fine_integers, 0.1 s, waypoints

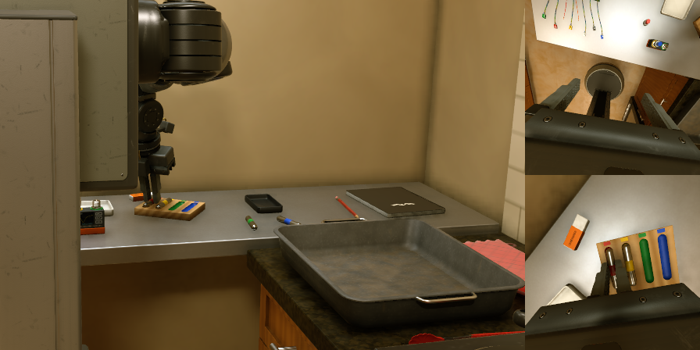R 709 -333 31, 26 -17 -95, -55 -84 0, 12. L 457 -9 313, 0 0 -100, 0 -100 0, 110. Camera -1141 8 537, 93 -30 -23, -30 -95 4
70875,-33339,3068,28933,-8594,4580,1169,45731,-864,31260,-31413,-12,11,11000

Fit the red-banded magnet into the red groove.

70945,-33360,3100,28934,-8593,4580,1969,45692,-855,31281,-31415,-5,13,11000
